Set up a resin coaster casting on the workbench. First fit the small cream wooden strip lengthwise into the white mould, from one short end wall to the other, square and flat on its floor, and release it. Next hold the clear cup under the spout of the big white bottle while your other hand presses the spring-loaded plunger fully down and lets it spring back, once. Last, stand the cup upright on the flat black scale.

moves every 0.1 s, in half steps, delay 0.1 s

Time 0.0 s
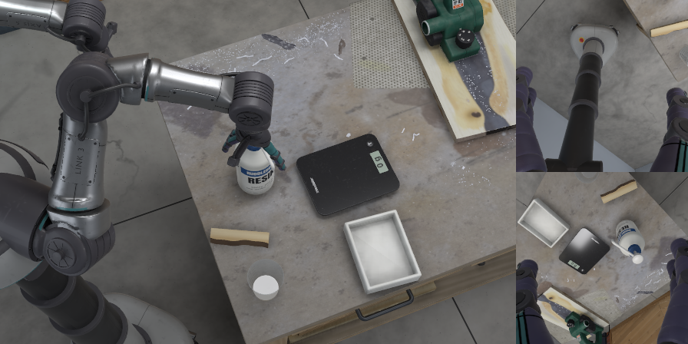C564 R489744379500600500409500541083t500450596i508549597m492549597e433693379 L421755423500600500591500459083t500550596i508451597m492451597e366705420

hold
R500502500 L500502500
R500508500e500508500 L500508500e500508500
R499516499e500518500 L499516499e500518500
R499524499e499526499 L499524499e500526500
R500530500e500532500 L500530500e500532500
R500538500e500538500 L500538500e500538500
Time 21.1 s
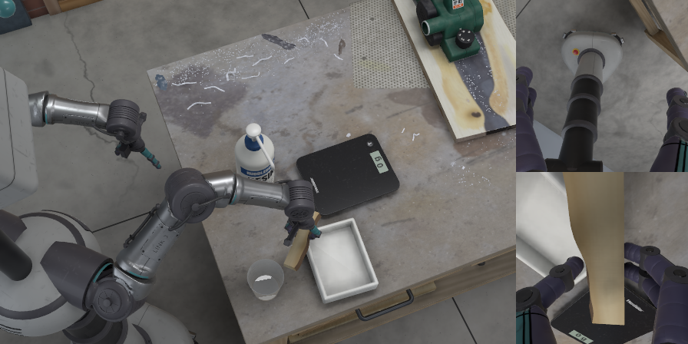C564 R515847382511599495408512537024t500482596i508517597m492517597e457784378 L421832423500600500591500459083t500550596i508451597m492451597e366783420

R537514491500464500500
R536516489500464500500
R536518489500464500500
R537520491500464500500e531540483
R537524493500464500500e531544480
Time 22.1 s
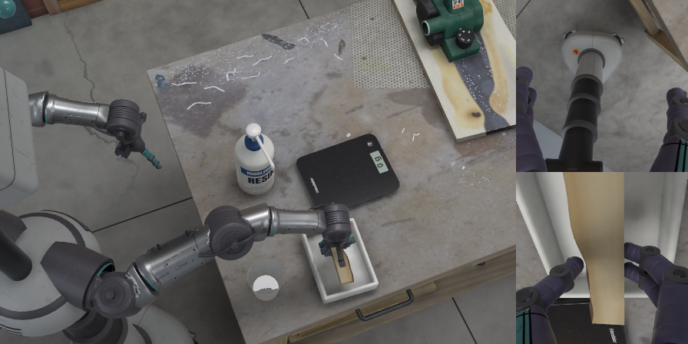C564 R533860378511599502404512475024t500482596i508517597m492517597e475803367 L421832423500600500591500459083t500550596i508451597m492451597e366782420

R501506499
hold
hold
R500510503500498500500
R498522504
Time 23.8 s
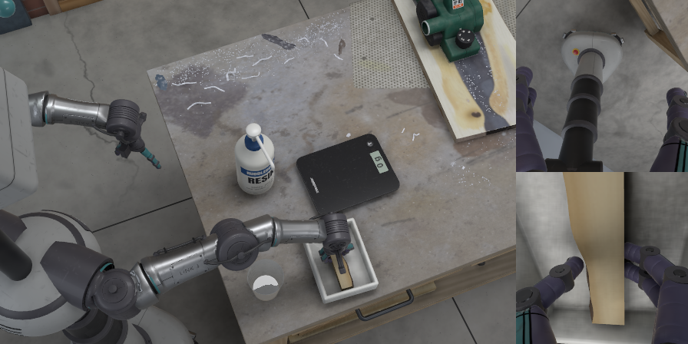C564 R534872379511599503405512473024t500482596i508517597m492517597e477814365 L421832423500600500591500459083t500550596i508451597m492451597e366782420

Rt500499500i500501500m500501500
hold
Ri500501500m500501500
Rt500500499
Rt500498500i500503500m500503500
Rt500493500i500507500m500507500
Rt500492501i500508500m500508500
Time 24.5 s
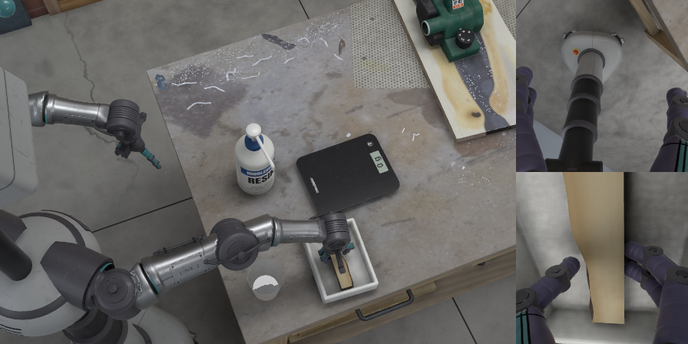C564 R534872379511599503405512473029t500479595i508520597m492520597e477814365 L421832423500600500591500459083t500550596i508451597m492451597e366782420

Rt500494500i500506500m500506500
hold
hold
hold
hold
R500474500t500497500i500503500m500503500
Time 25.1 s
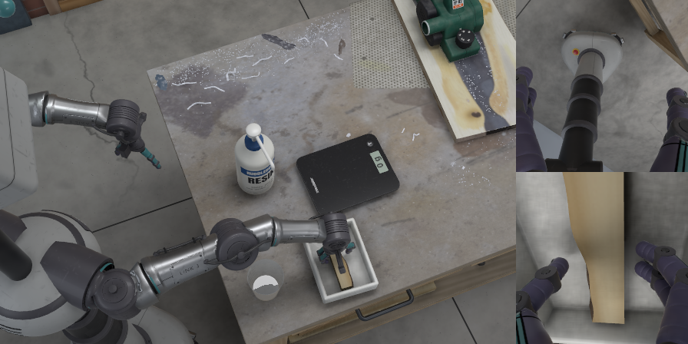C564 R534872379511599503405512473044t500472596i508527597m492527597e477814365 L421832423500600500591500459083t500550596i508451597m492451597e366782420

R499450499500502500500
R494440497499512501500
R490442495498522504500
R488458495497530506500
R485476495497534506500
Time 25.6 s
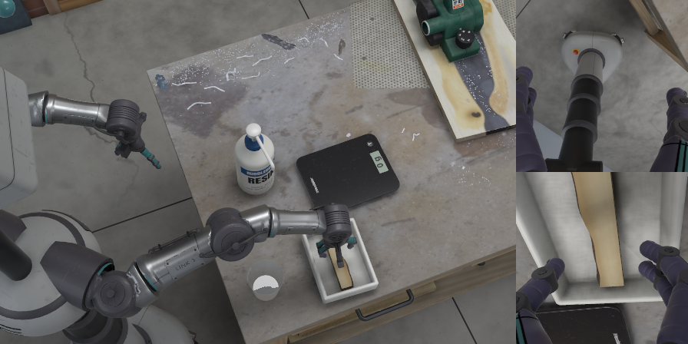C564 R533859378510600501402510483049t500469596i508530597m492530597e475805367 L421832423500600500591500459083t500550596i508451597m492451597e366782420

R485490495498536507500
R483496493498536507500
R483502493497536506500
R485504495497536506500
R486506494498536507500
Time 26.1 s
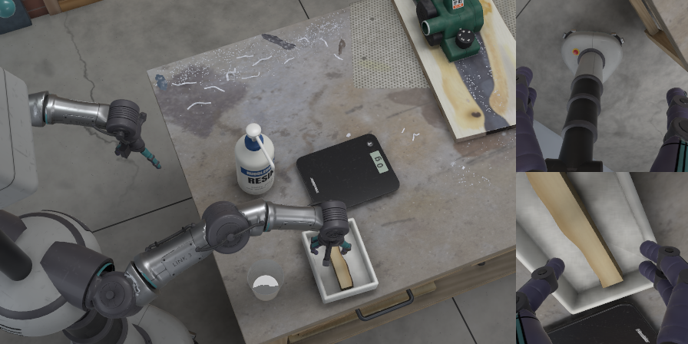C564 R528858377504600496401504517050t500469596i508530597m492530597e473802370 L421832423500600500591500459083t500550596i508451597m492451597e366782420

R485506492498536507500
R483506493495536507500
R485506495495536507500
R485506492498536507500
R485504492498536507500
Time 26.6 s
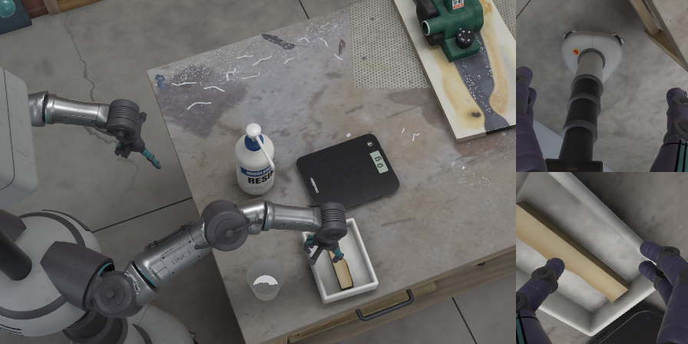C564 R524859375495600493413499548050t500469596i508530597m492530597e473803371 L421832423500600500591500459083t500550596i508451597m492451597e366782420

R485502492495536507500
R485502492495536507500e500496497
R483502493495536507500
R485500492495536507500
R483500491495536507500
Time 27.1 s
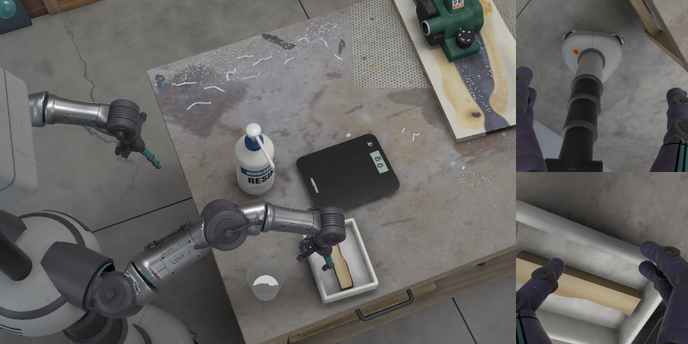C564 R520860373487599493434497575050t500469596i508530597m492530597e472803371 L421832423500600500591500459083t500550596i508451597m492451597e366783420

R483500491495536507500
R483498493495536507500
R485498492494534505500
R490498495496520504500
hold
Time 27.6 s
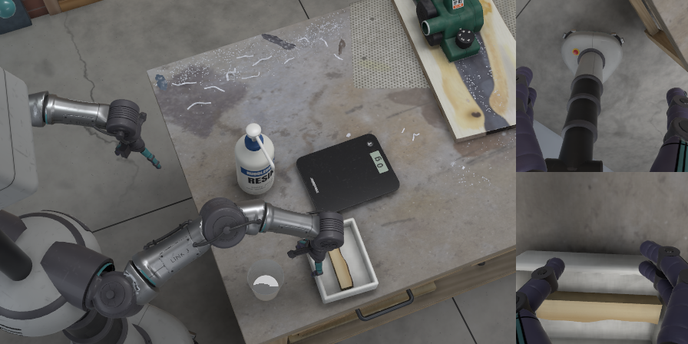C564 R516860371479598493461498592050t500469596i508530597m492530597e472802372 L421832423500600500591500459083t500550596i508451597m492451597e366783420

hold
R499518499
R499538499
R499542499
R503534500
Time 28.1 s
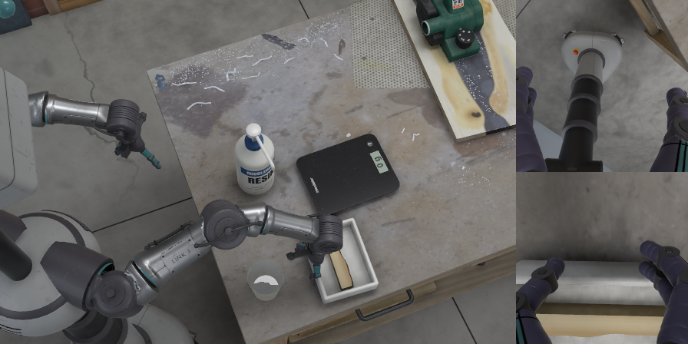C564 R516865370478597493462498592050t500469596i508530597m492530597e472805372 L421832423500600500591500459083t500550596i508451597m492451597e366783420

R510520502501502499500
R518510505503502494500
R526504508504500486500
R533502510505500479500
R542502511507500472500
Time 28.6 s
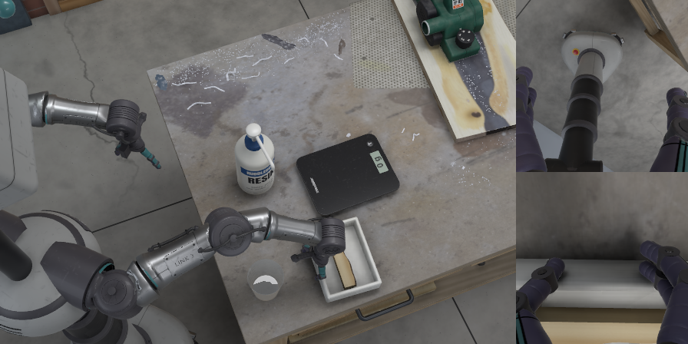C564 R520869372485599495462499593050t500469596i508530597m492530597e474810370 L421832423500600500591500459083t500550596i508451597m492451597e366783420

R546502512509500468500
R547502514510500467500
R547504514509500468500
R546504512509500468500
R546504512509500465500
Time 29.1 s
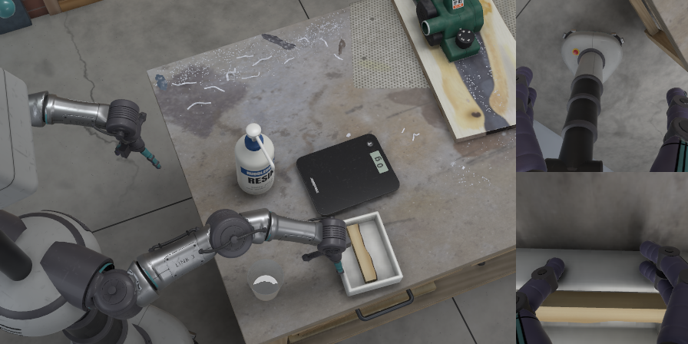C564 R533870376514599504462502593050t500469596i508530597m492530597e474811370 L421832423500600500591500459083t500550596i508451597m492451597e366783420

R547502514509500465500
R547502514510500467500
R546504512510500469500
R541504509507500472500
R532502509505500476500
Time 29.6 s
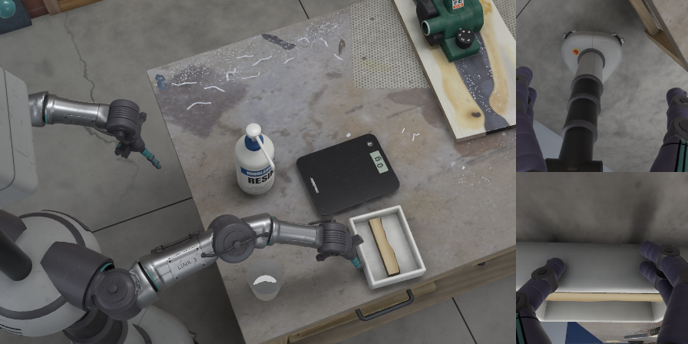C564 R546871379543590512463504593050t500469596i508530597m492530597e475814368 L421832423500600500591500459083t500550596i508451597m492451597e366783420

R525500507505500482500
R511496503503500489500
R497494500
R492494500
hold
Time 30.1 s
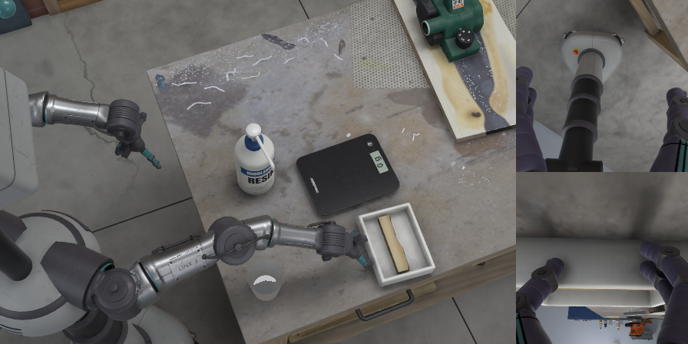C564 R550871381553584515464506593050t500469596i508530597m492530597e475816368 L421832423500600500591500459083t500550596i508451597m492451597e366783420

hold
hold
R493476498t500497500i500504500m500503500
R485454498503502503500t500493500i500507500m500507500e492444512
R473452503508508512500t500490500i500510500m500510500e490438509
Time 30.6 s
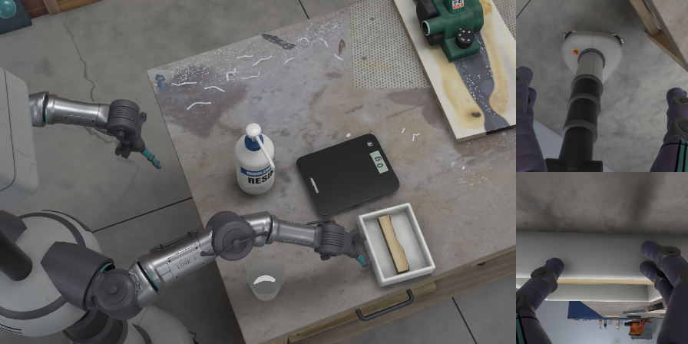C564 R549867380552584515464505593052t500468596i508531597m492531597e475813369 L421832423500600500591500459083t500550596i508451597m492451597e366783420

R466462510516514521500t500489500i500511500m500511500e490450507
R465474512518518526500t500489500i500512499m500512499
R468484515518518526500t500491500i500510499m500510499
R469490517520520525500t500493500
R470492514520520525500m500503500
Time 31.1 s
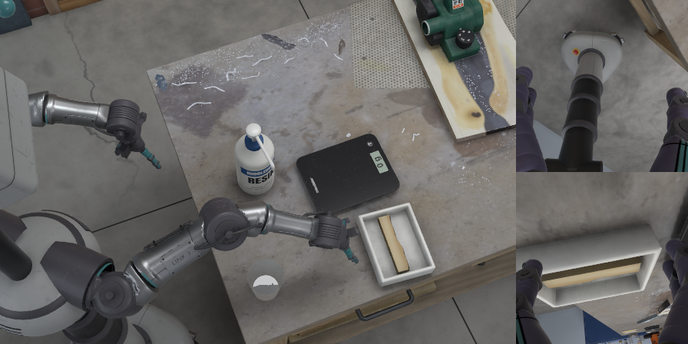C564 R540860384537590522478486597083t500452596i508547597m492547597e472801371 L421832423500600500591500459083t500550596i508451597m492451597e366783420

R471492515520518525500
R471494515518518526500
R471496515518518526500
R472496514520518525500
R472496514520518525500
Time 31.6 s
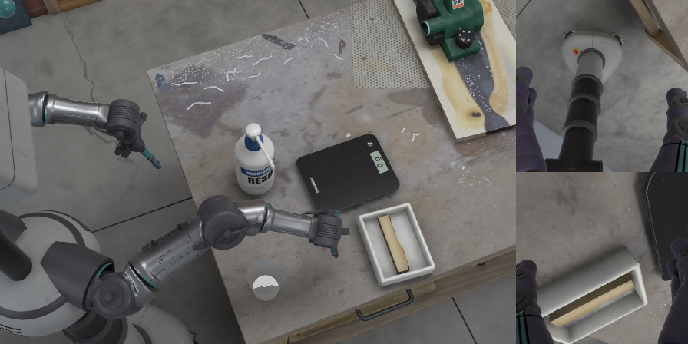C564 R532858388520592533501466594083t500449596i508549596m492549597e472798371 L421832423500600500591500459083t500550596i508451597m492451597e366783420

R471498515520518525500
R472496517521518527500
R472494514520518528500
R472494514518516526500
R471494515520516525500
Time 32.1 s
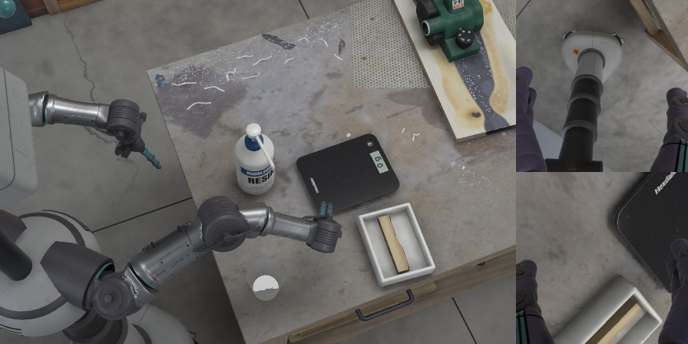C564 R524857392504588547527453584083t500449596i508549596m492549597e472796369 L421832423500600500591500459083t500550596i508451597m492451597e366783420

R471492515518518526500
R471490515518518526500
R471490515518518526500
R471490515518518526500
R468488515518516526500
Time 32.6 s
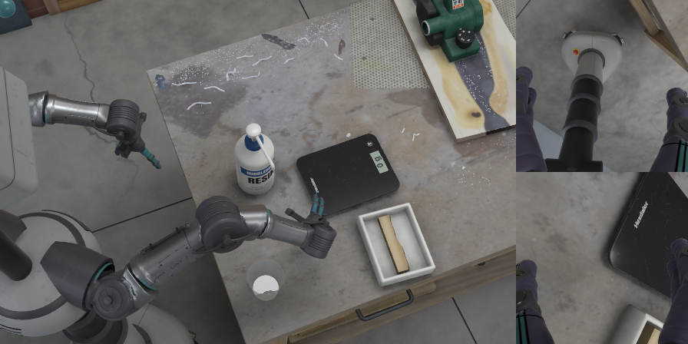C564 R516855397492578562552450569083t500449596i508549596m492549597e472793367 L421832423500600500591500459083t500550596i508451597m492451597e366783420

R470486514518518526500
R470486514518518526500e501482483
R471486515520516528500
R471484515520516528500
R468482515518518526500
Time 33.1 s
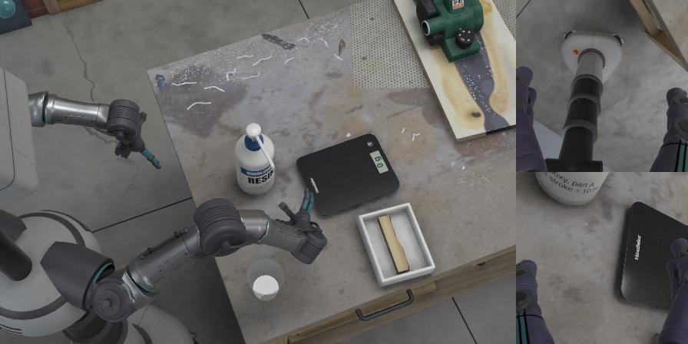C564 R508851401485563576574456551083t500449596i508549596m492549597e471789364 L421832423500600500591500459083t500550596i508451597m492451597e366783420

R468482515518518526500
R468482515518518526500
R470482514518518526500
R468480515518518526500
R468480515517518528500
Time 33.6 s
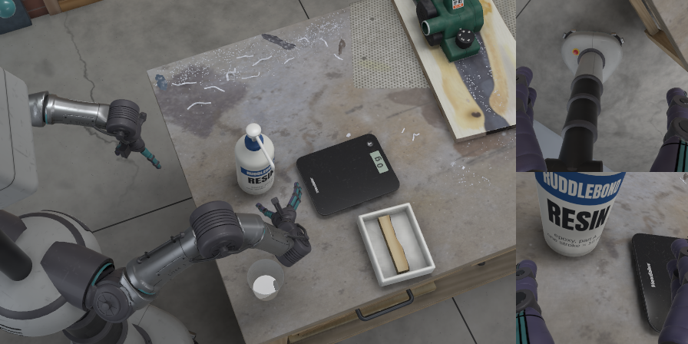C564 R499846405486545588590470530083t500449596i508549596m492549597e470784361 L421832423500600500591500459083t500550596i508451597m492451597e366783420

R468480515517518528500
R468480515518518526500
R468478515518516526500
R468478515518516526500
R471480515517516525500
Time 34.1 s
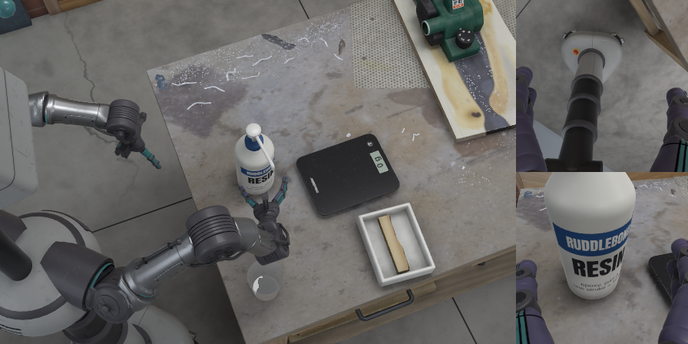C564 R491840409492527596599491511083t500449596i508549596m492549597e469780358 L421832423500600500591500459083t500550596i508451597m492451597e366783420

R481486509509512516500
R494494503503504506500
hold
R500500500
hold
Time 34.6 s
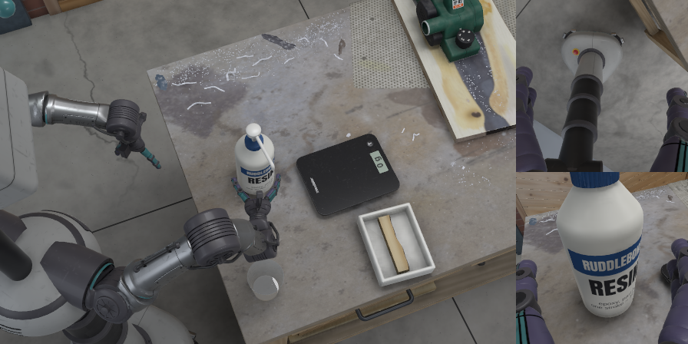C564 R488838411496521598600500505083t500449596i508549596m492549597e469779356 L421832423500600500591500459083t500550596i508451597m492451597e366783420

Rt500497498i500504499m500504498
Rt500489493i500513494m500513493
Rt500481487i500519488m500520487
Rt500481485i500519485m500520485
Rt500487488i500513488m500514488
hold
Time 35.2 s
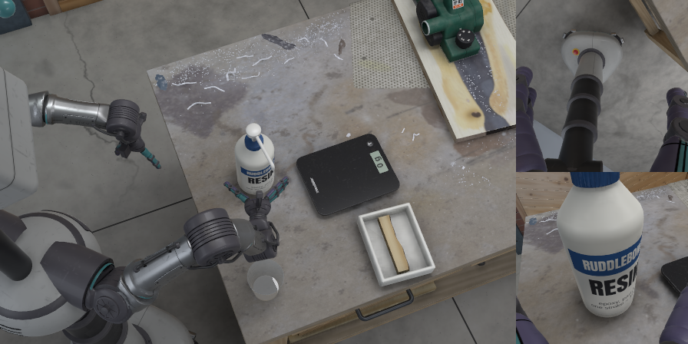C564 R488838411495521598600500505083t500431583i508567586m492568585e469779356 L421832423500600500591500459083t500550596i508451597m492451597e366783420

Rt500497497
hold
R500500503t500501501i500501500m500498502
R499506523t500505504i500497502m500495504
R496510544i500497503m500495504
R496514558t500504504i500495504m500495504
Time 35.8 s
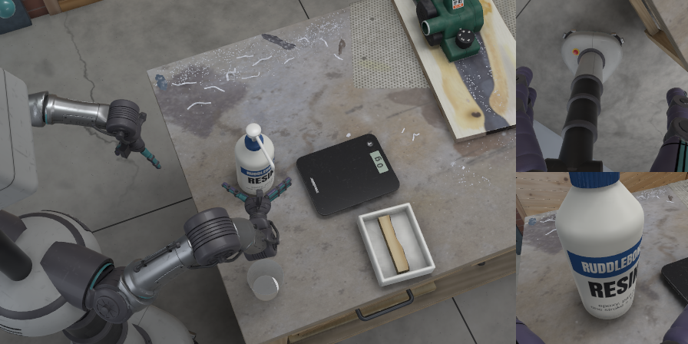C564 R487839413495521598600500505083t500430581i508571582m492570582e469780357 L421832423500600500591500459083t500550596i508451597m492451597e366783420

R497516562t500500501i500499501m500499501
R497514556t500505504i500494504m500496503
R498510545t500500499i500499500m500498501
R499504525t500501500i500498502
Rt500501500
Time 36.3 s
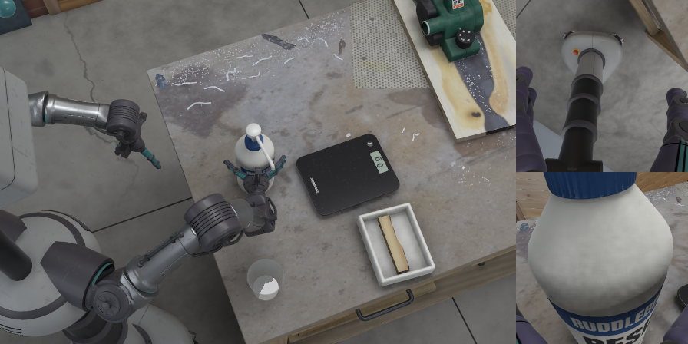C564 R487842428495521598600500505083t500435586i508564587m492564588e469785366 L421832423500600500591500459083t500550596i508451597m492451597e366783420

Rt500501501i500499500
Ri500499500
hold
hold
Rt500504503i500496503m500497503
Rt500507505i500493505m500493505
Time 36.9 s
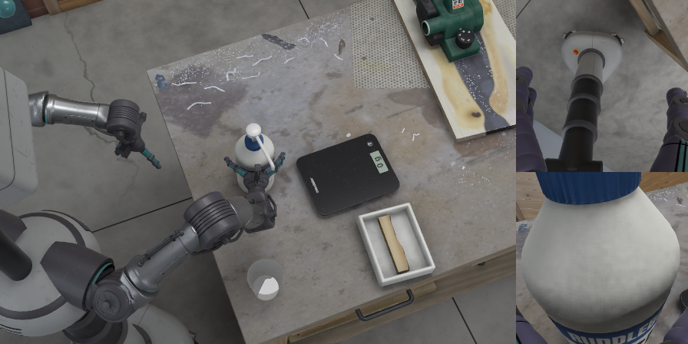C564 R487842429495521598600500505083t500435586i508564587m492563587e468786366 L421832423500600500591500459083t500550596i508451597m492451597e366783420

Rt500510507i500490507m500490507
Rt500511507i500488507m500488507
Rt500511506i500488505m500488505
Rt500511504i500488503m500488503
Rt500509502i500490502m500490502
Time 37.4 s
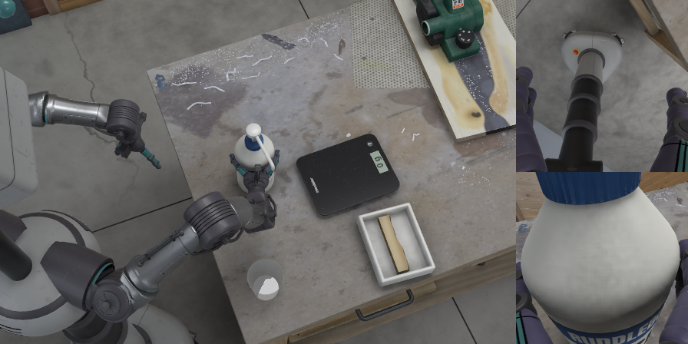C564 R487842429496521598600500505083t500449595i508550596m492550596e468786366 L421832423500600500591500459083t500550596i508451597m492451597e366783420

Rt500502500i500497501m500498501
Rt500512504i500485504m500486504
Rt500530505i500472504m500472504
Rt500543501i500461501m500462501
Rt500544500i500463500
Rt500548499i500461497m500462497
hold
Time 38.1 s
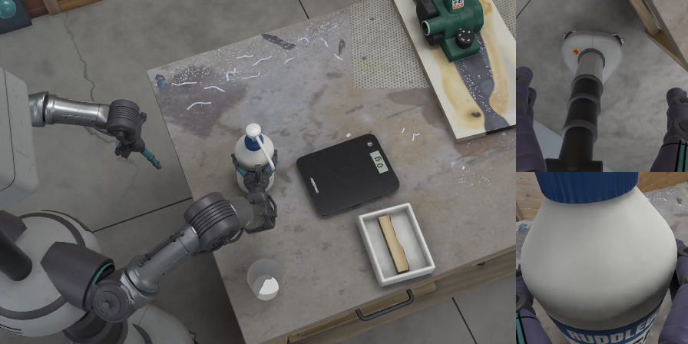C564 R487842429496521598600500505083t500451596i508545597m492545597e469786366 L421832423500600500591500459083t500550596i508451597m492451597e366783420

hold
R499484501
R496472501
R479478497
R461490492
R452496492
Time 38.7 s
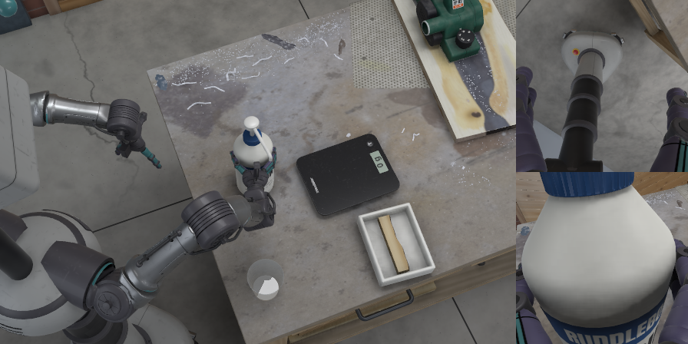C564 R485840429496522598600500505083t500451596i508545597m492545596e467783365 L421832423500600500591500459083t500550596i508451597m492451597e366783420

R458498492
R473506494
R489512497
R496510498
hold
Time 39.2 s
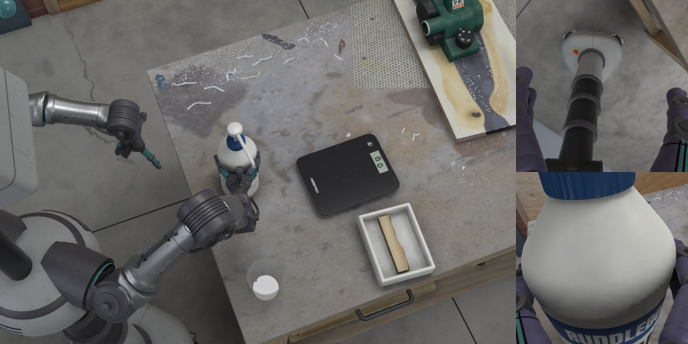C564 R477842427496521598600500505083t500451596i508545597m492545596e466782366 L421832423500600500591500459083t500550596i508451597m492451597e366783420

R500498500
hold
R499496499
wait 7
Rt500545500i500464498m500463498
R499498499t500522504i500482502m500482502
Rt500499500i500500501m500501500
Ri500501500
hold
Rt500500501i500500501m500500501
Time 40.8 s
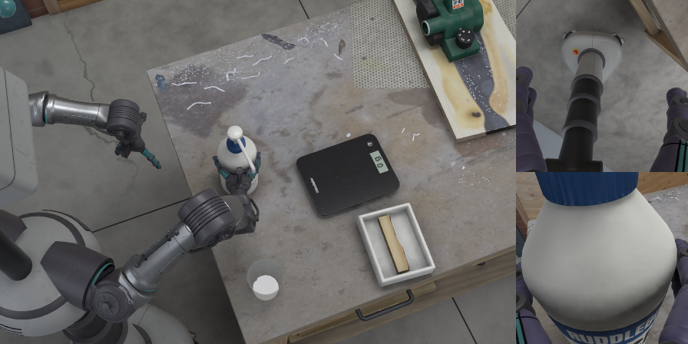C564 R477842427495521598600500505083t500448595i508547596m492547596e466782366 L421832423500600500591500459083t500550596i508451597m492451597e366783420

Ri500501500m500501500
Rt500496498i500505499m500505499
Rt500494496i500507497m500508497
Rt500493495i500507497m500508497
Rt500497497
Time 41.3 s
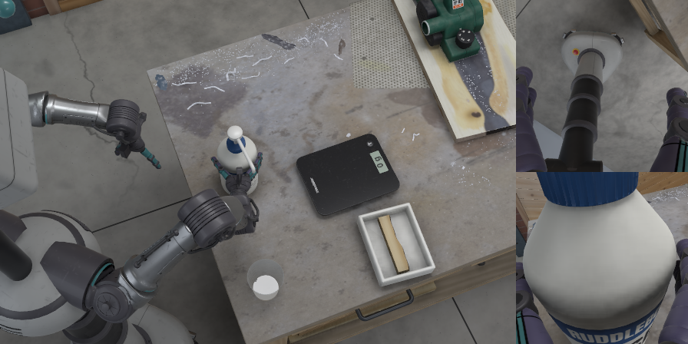C564 R477842427495521598600500505083t500443593i508553595m492553595e466782366 L421832423500600500591500459083t500550596i508451597m492451597e366783420

Rt500501500
Ri500501499m500500499
hold
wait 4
R501496477m500501500 Lt500498500i500502500m500502500
R502492452 Lt500495500i500505500m500505500
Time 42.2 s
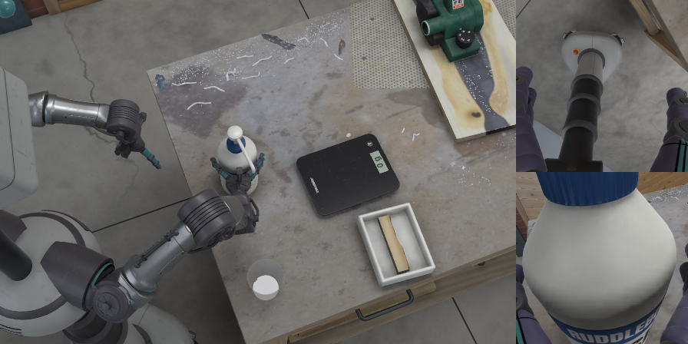C564 R477842427495521598600500505083t500443592i508556593m492556593e466782366 L421832423500600500591500459083t500550596i508451597m492451597e366783420

R504488429 Lt500495500i500505500m500505500
R506488417500502500500 Lt500495500i500505500m500505500
R513492407497504500500 Lt500496500i500504500m500504500
R519500402497504500500 Lt500496500i500504500m500504500
R525510402494506500500 Li500504500m500504500
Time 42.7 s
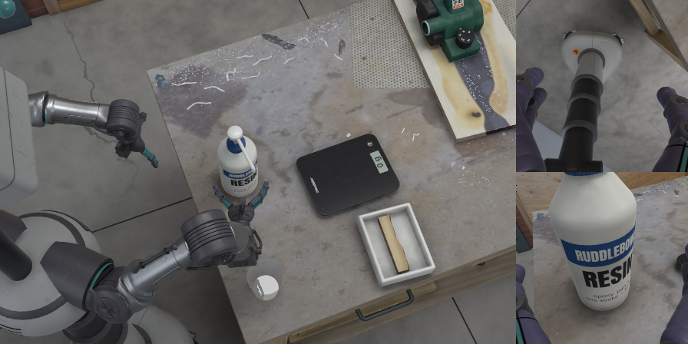C564 R480840405498522597600500503083t500443592i508556593m492557593e468777355 L421832423500600500591500459073t500543596i508458597m492458597e366783420

R529518404494508500500 Lt500497500i500504500m500504500
R528524405494508500500 Li500504500m500504500
R522526405493506501500 Lt500497500i500504500m500504500
R519528405493504501500 Lt500497500i500504500m500504500
R516530405494504500500 Lt500497500i500504500m500504500
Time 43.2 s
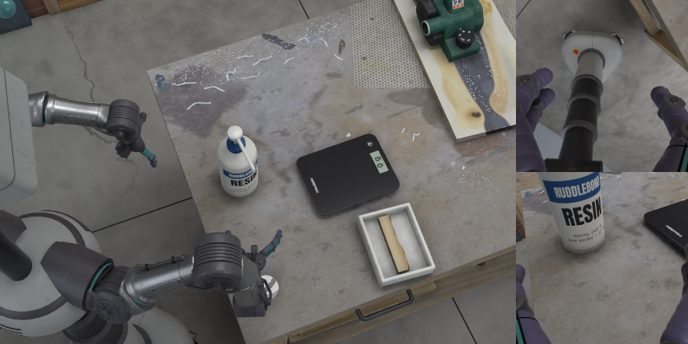C564 R487846379503528596600500496083t500443592i508556593m492557593e472779345 L421832423500600500591500459063t500539596i508464597m492464597e366783420

R513530404494504500500 Lt500497500i500504500m500504500
R511530404494502500500 Lt500497500i500505500m500505500
R510528407494502500500 Lt500497500i500505500m500505500
R507528413494502500500 Lt500497500i500505500m500505500
R505522428496502501500 Lt500497500i500505500m500505500
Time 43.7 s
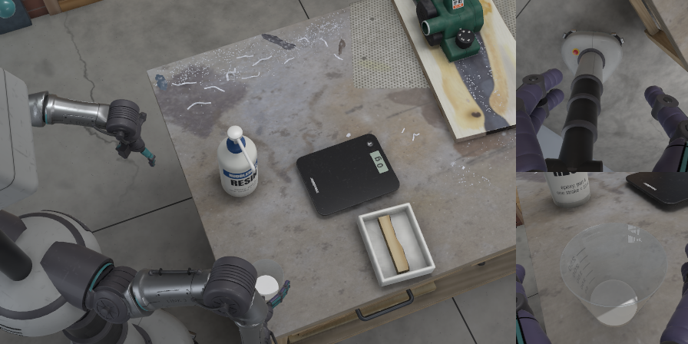C564 R491854354506532594600500494083t500443592i508556593m492557593e477789336 L421832423500600500591500459053t500534596i508470597m492470597e366783420

R504518445 Lt500496500i500505500m500505500
R502510469497500500500 Lt500496500i500505500m500505500
R501502489 Lt500496500i500505500m500505500
Lt500497500i500505500m500505500
Lt500496500i500505500m500505500
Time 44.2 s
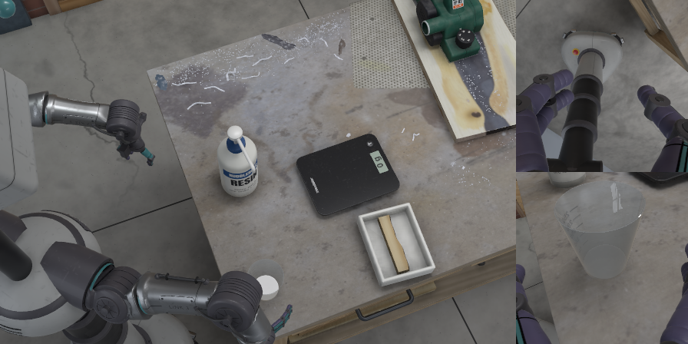C564 R491857344506535594600500494083t500443592i508556593m492557593e479795331 L421832423500600500591500459041t500529596i508477597m492477597e366783420

Lt500495500i500505500m500505500
Li500505500m500505500
Lt500495500i500505500m500505500
Lt500495500i500505500m500505500
Lt500495500i500506500m500506500
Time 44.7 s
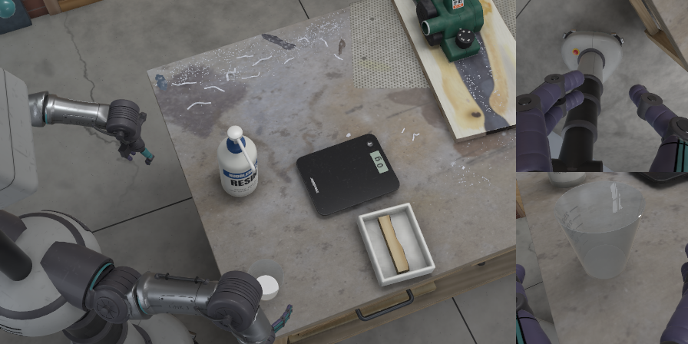C564 R491857344506535594600500493083t500443592i508556593m492557593e479795331 L421832423500600500591500459028t500523596i508484597m492484597e366783420

Lt500494500i500506500m500506500
Lt500494500i500506500m500506500
Lt500494500i500505500m500505500
Lt500494500
Lt500494500
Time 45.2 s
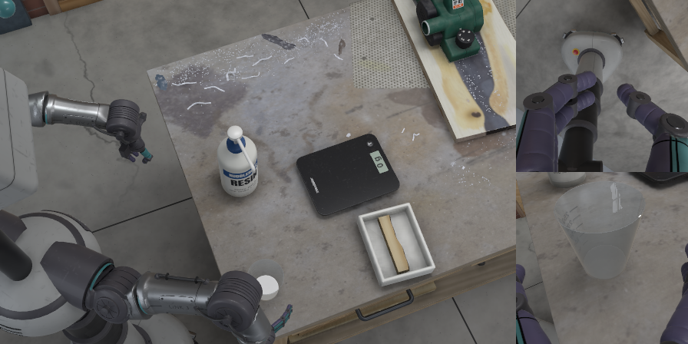C564 R492857344506535594600500493083t500443592i508556593m492557593e479795331 L421832423500600500591500459012t500515596i508491597m492491597e366783420

Lt500494500
R500502503 Lt500495498i500504498m500504498
R500508521 Lt500498500i500501500m500501500
R502514541 Lt500499500
R504518553
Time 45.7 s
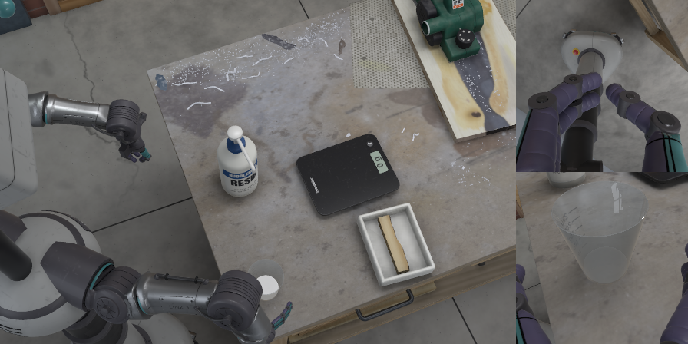C564 R492858347506535594600500493083t500443592i508556593m492557593e479795331 L421832423500600500591500459003t500508596i508494596m492494596e366783420

R504520555 Li500499500m500499500
R504518550
R502516538
R500508521
R500502508
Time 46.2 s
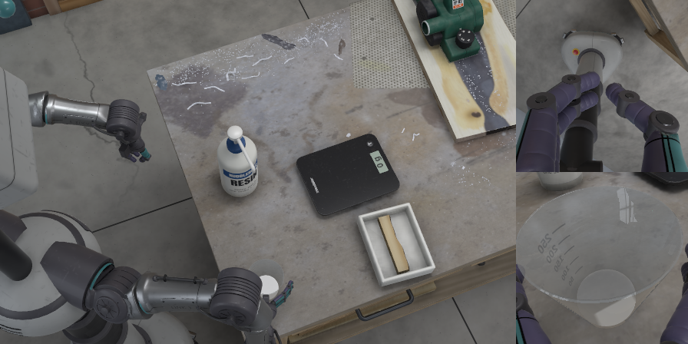C564 R492863360506535594600500493083t500443592i508556593m492557593e480795333 L421832423500600500591500459004t500508596i508493597m492493597e366783420

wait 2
Rt500502501i500498501m500497502
Rt500505503i500495503m500494503
Rt500508504i500492504m500491504
Rt500510503i500489503m500489503
Rt500510502i500489502m500489502
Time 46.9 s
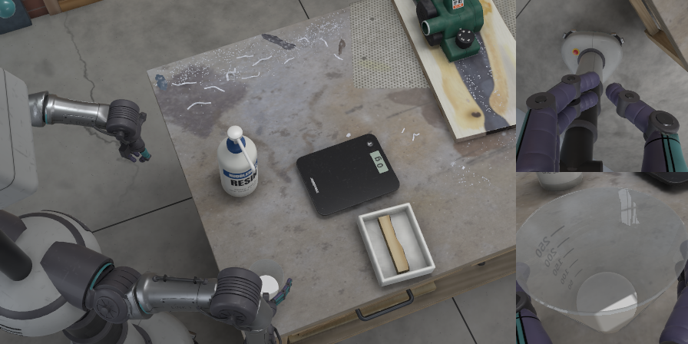C564 R492863360506535594600500493083t500447594i508552595m492552595e480795333 L421832423500600500591500459004t500508596i508493597m492493597e366783420

Ri500490501m500490501
Rt500504500i500495500
Rt500505500i500495500m500496500
Rt500507500i500501500m500496500
Rt500497500i500501500m500496500
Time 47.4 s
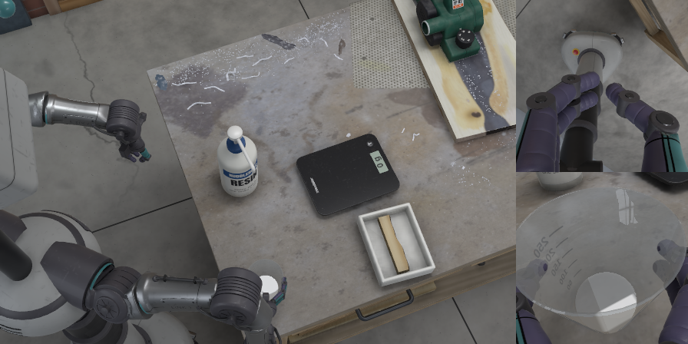C564 R492863360506535594600500493071t500457596i508540597m492539597e480795333 L421832423500600500591500459004t500508596i508493597m492493597e366783420

Rt500503502i500494501
Rt500510502i500488501m500490501
Rt500518502i500485501m500488501
Ri500487501
Rt500518500i500485500m500486500
hold
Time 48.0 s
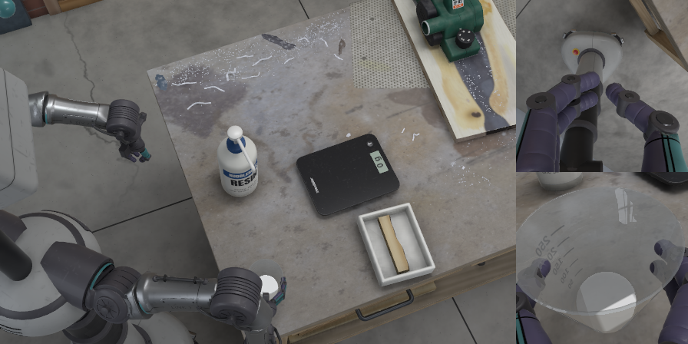C564 R492863360506535594600500493067t500460597i508539597m492537597e480795333 L421832423500600500591500459004t500508596i508493597m492493597e366783420

Ri500484500
R500496500t500516501 L501498501501502499500
R500480503e494484503 L515490505506508489500
R498464510 L531482510511516479500
R496458531 L537478515515520475500
R493458555 L540476515517520474500
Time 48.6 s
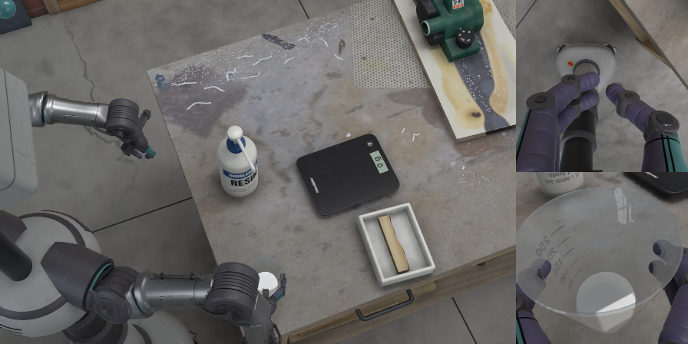C564 R492858362506535594600500493066t500460596i508538597m492537597e478792335 L426829424510599505587494452004t500508596i508493597m492493597e366782420

R491462573 L542476513516520472500
R490468582 L543478512516520472500
R493468585 L546478509517518474500
R496466585 L548476508517518474500
R496464582 L549474507517518474500
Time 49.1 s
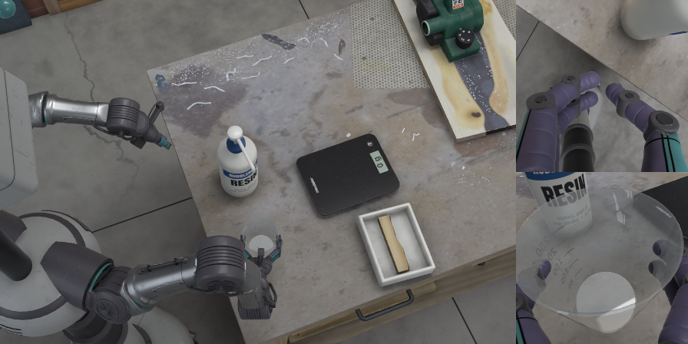C564 R490849382506535594600500493066t500460596i508538597m492537597e473781344 L438823428535592517574483435004t500508596i508493597m492493597e367782419

R497460581 L551474505518518473500
R496464576 L552474501518518473500
R492470569 L554474500518518473500
R487482555 L555474499518518473500
R488492540 L558474499520518474500
